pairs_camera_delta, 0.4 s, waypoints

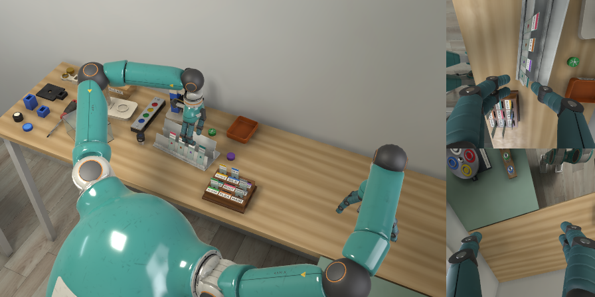R 370 186 1285, -1 68 73, -77 -47 43, 126, tips 0 -75 146, 12 74 147, -12 74 147. L -96 -42 1690, -1 70 71, 49 -61 62, 34, tips 0 26 145, 12 -25 147, -12 -25 146. Base. Camera 2140, 1 -69 -73

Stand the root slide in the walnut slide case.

R: position x=+0 y=+0 z=+0 rotation rx=-0.1 ry=+0.0 rz=+0.0 | L: position x=-91 y=-43 z=+51 rotation rx=+1.8 ry=+2.6 rz=+1.5 grip=+1 thumb thumb_x=+0 thumb_y=-1 thumb_z=+0 index index_x=+0 index_y=+0 index_z=+0 middle middle_x=+0 middle_y=+0 middle_z=+0 | base forward=+0 left=+0 turn_left=+0.0
